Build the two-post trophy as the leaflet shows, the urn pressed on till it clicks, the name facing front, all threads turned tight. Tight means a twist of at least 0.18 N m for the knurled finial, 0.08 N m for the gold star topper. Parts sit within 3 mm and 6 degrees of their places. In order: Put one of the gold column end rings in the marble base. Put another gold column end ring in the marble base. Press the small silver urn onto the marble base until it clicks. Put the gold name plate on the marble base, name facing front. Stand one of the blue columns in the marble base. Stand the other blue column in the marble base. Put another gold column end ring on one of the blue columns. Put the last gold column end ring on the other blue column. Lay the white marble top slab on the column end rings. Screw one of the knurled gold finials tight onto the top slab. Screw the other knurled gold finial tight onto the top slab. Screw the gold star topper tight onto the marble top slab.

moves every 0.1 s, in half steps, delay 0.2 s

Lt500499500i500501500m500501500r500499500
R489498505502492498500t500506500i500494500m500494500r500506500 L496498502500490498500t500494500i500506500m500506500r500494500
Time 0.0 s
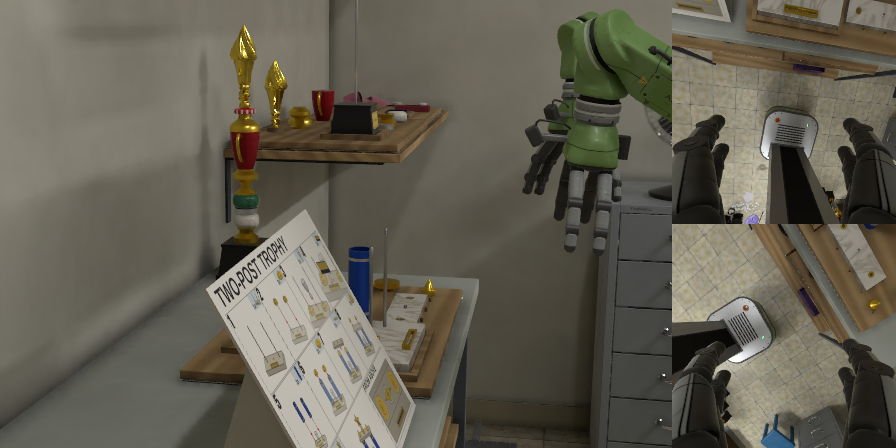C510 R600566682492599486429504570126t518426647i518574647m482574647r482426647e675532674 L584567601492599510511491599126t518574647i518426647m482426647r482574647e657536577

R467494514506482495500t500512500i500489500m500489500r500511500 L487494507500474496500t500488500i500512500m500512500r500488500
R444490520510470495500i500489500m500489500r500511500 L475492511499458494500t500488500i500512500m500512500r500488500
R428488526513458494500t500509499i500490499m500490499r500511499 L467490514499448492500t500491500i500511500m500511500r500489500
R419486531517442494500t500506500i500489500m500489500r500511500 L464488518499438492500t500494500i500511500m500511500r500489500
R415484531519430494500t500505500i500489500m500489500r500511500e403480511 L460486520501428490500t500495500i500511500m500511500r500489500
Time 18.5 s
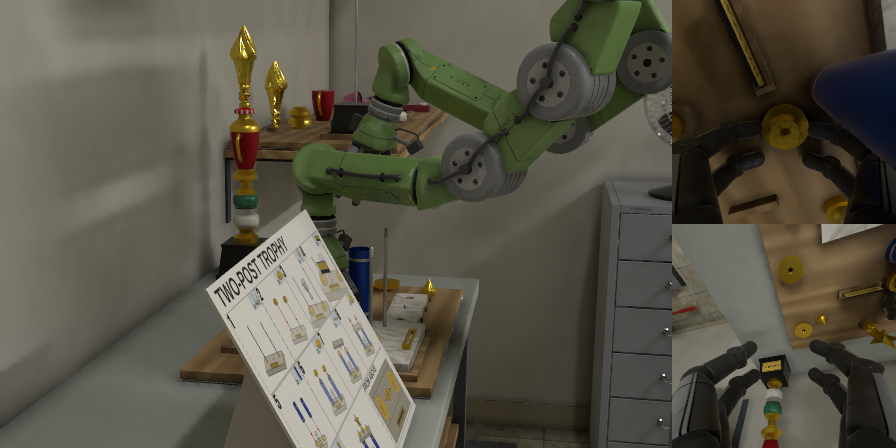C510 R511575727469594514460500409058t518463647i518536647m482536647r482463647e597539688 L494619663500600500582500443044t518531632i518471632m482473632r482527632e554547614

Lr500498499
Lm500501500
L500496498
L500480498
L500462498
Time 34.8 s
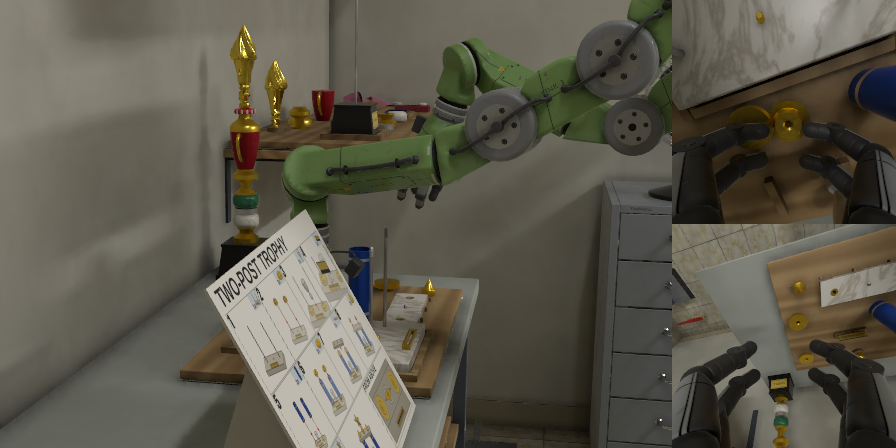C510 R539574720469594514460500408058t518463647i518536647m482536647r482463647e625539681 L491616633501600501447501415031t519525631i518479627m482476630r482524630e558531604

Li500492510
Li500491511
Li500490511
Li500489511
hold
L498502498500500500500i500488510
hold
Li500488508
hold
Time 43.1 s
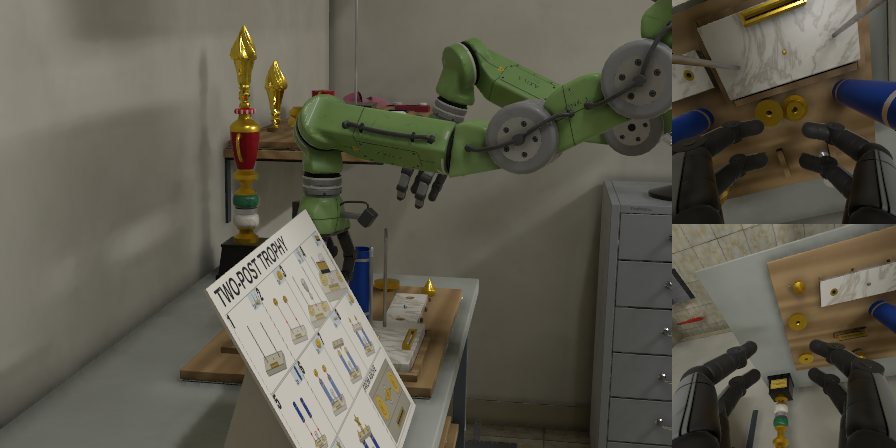C510 R539574720469594514460500408058t518463647i518536647m482536647r482463647e626539681 L497590637499600500452500412035t519525630i518474632m482476630r482524630e567534603

L530398504500486498500i500501499
L538406487498484498500
L545436457498480498500
L549468427500476498500
L539494409500474498500
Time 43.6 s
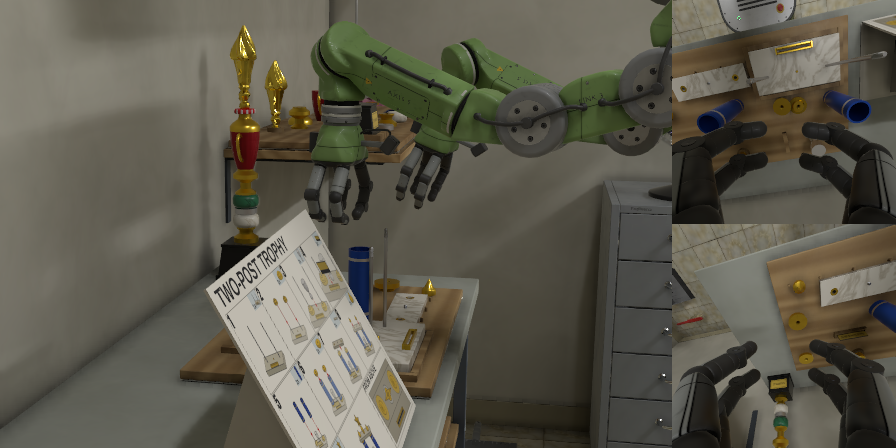C510 R539575720469594514460500408058t518463647i518536647m482536647r482463647e626539681 L506568633498600500465499406033t519525631i518475631m482476630r482524630e572529602

L521508406500472498500
L505516414498474496500
L495518426498476498500
L493516444498482498500
L495510460500486500500
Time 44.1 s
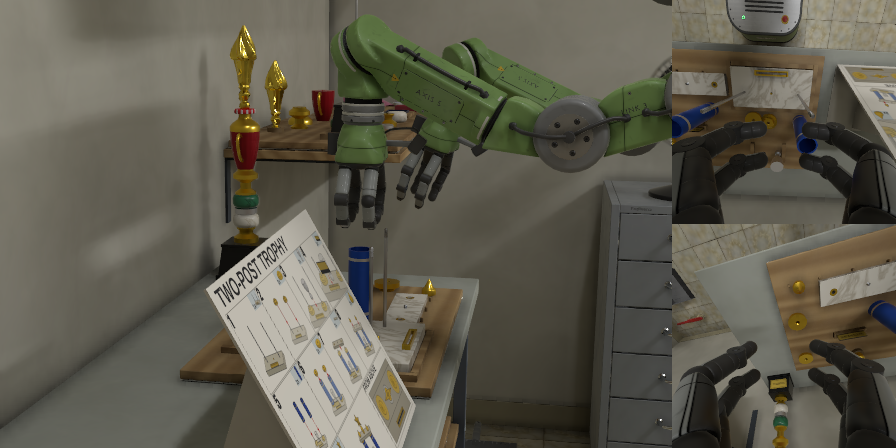C510 R538574720469594514460500408058t518463647i518536647m482536647r482463647e625539681 L509571611499600500488500401033t519525631i518475631m482476630r482524630e579533591

L500504478
L504500492498498500500
L504500498
hold
hold
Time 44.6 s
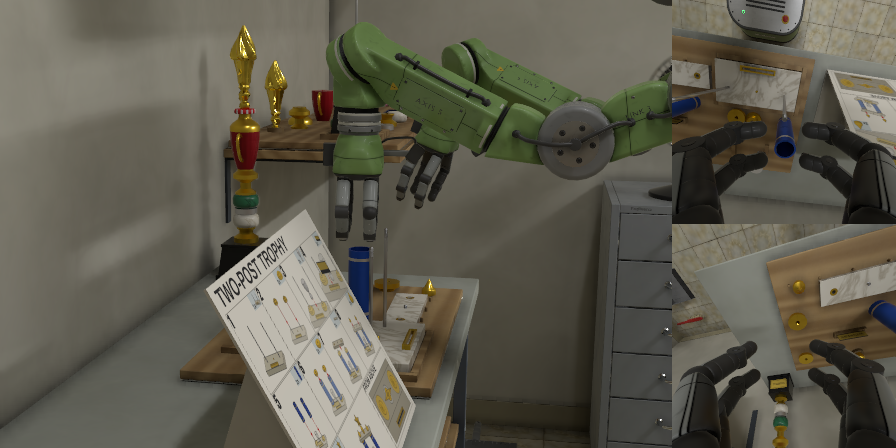C510 R539574720469594514460500408058t518463647i518536647m482536647r482463647e626539681 L508572607499600500492499400033t519525631i518475631m482476630r482524630e580534589

hold
Le504472500
Le504472500
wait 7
R492516498498498494500 L500488482500498502500
R480536496496498488500e482502506 L497476464502494506500e508486486
R468552496494496484500e448498519 L495470446502490510500
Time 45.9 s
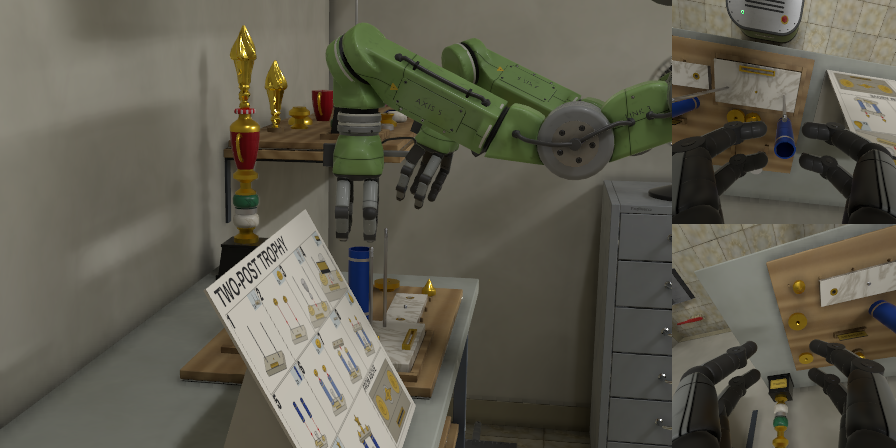C510 R538576720470595513461500408058t518463647i518536647m482536647r482463647e624539682 L508571606499600499493499400033t519525631i518475631m482476630r482524630e580534589

R460562497492496480500 L495468432500490512500
R454572495490496478500 L495466418498488512500
R452574495490496478500 L493462410500486514500
R458566495492496480500e452496515 L493460406500484514500e514488472
R464556495494496482500e430488519 L493460404498484516500e508488472
